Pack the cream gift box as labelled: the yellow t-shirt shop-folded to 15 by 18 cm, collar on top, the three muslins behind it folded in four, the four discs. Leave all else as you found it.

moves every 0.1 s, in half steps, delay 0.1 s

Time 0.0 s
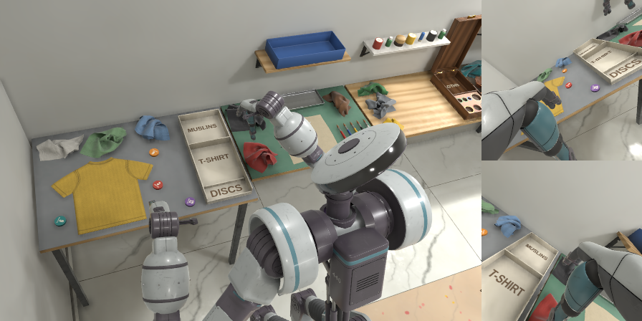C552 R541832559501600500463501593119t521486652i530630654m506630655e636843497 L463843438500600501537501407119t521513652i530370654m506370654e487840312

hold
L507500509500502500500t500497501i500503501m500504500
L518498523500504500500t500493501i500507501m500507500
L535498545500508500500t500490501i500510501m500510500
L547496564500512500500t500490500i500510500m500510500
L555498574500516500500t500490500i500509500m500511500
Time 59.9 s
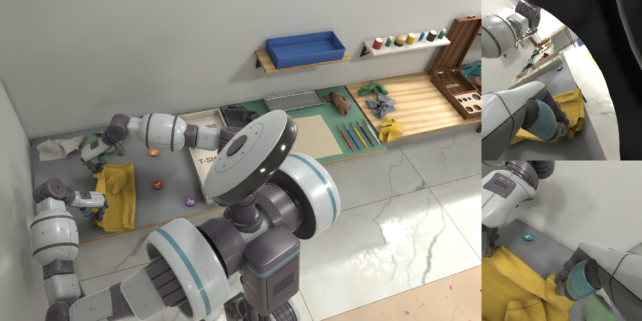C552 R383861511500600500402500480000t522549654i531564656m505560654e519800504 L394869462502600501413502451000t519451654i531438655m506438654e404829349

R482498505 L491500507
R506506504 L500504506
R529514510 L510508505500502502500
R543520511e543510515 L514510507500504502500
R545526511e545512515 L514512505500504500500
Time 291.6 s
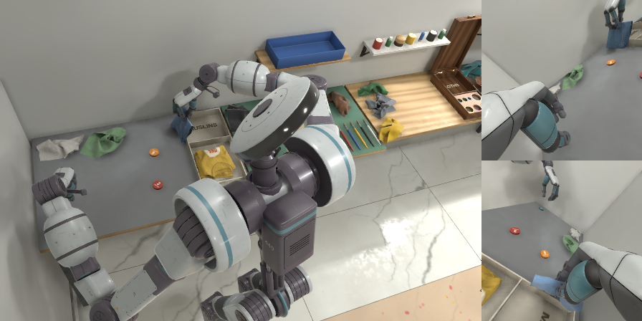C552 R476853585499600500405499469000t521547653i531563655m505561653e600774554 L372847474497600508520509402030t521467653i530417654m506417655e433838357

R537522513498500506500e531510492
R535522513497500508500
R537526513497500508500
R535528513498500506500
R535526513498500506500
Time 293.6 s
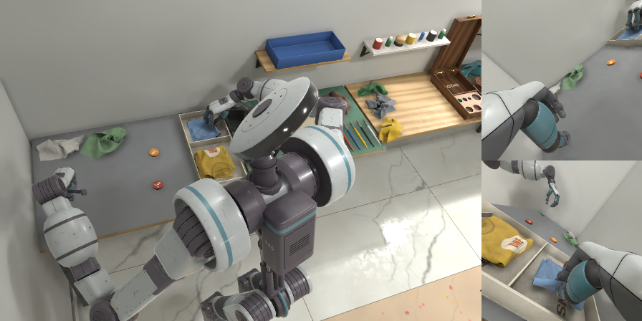C552 R505873595475597492408474470000t521547653i531563655m505561653e620790543 L372847474497600508520509402030t521467653i530417654m506417655e433839357

hold
Rt504530488i497480491m501494497
R502498500t502514494i498497498m501504499
Rt501497499i498507499m500514501
R502496500t501489500i499515499m500517501
R502498500t502486501i500516499m500515501
R504498502t500491501i500511500m500507501
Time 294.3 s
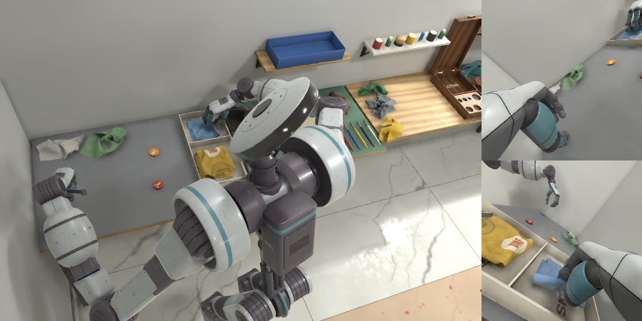C552 R505873595475597492408474470013t521541653i530573654m506576654e621789543 L372847474497600508520509402030t521467653i530417654m506417655e433839357

R504498502t500498500i500503500m500502500
Rm500499500
R500498500
hold
hold
R502496500
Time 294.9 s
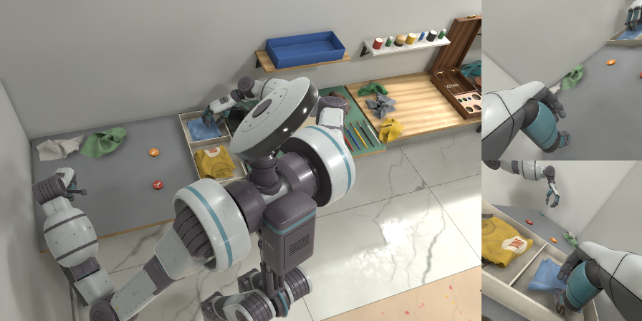C552 R506872595475597492408474470022t522537653i530580654m506579654e621789543 L372847474497600508520509402030t521467653i530417654m506417655e433839357

R506490500
R508478503
R506470502e512480505
R504462502e512476505
R502460500e516476503
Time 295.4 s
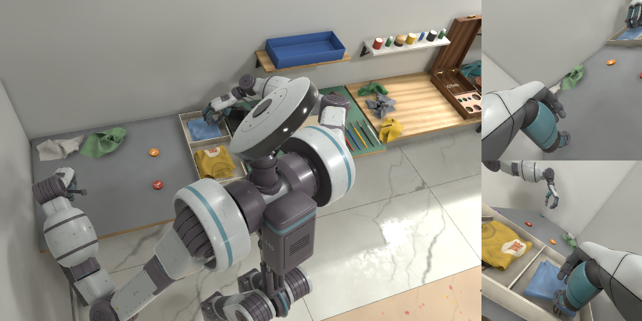C552 R507866595475597492408474470022t522537653i530580654m506579654e624786544 L372847474497600508520509402030t521467653i530417654m506417655e433838357

R498454498500506502500e524476502
R493450491498514502500e532472498
R485440485500522500500
R474432474500524500500
R463432461500526500500
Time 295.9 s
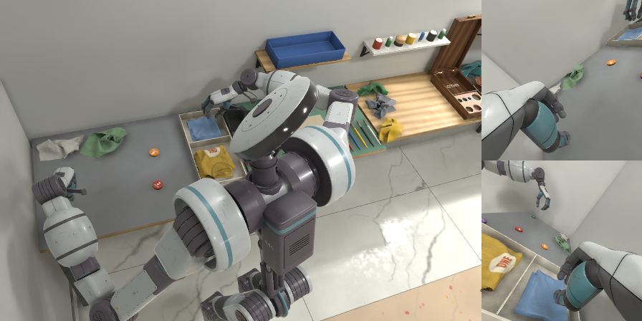C552 R503852591475597496405474484022t522537653i530580654m506579654e631778544 L372847474497600508520509402030t521467653i530417654m506417655e433838357

R455428455500524502500
R459432459500520502500
R470450468500514502500
R483474483500508502500e504478504
R492492493
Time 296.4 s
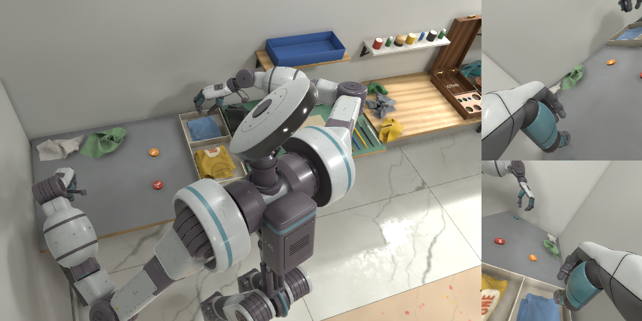C552 R496840584474597500404474497022t522537653i530580654m506579654e635769545 L372847474497600508520509402030t521467653i530417654m506417655e433838357

hold
R500502500498500500500
hold
hold
R486504495500504502500t500496500i500504500m500504500 L497504518500494498500t500504500i500496500m500496500
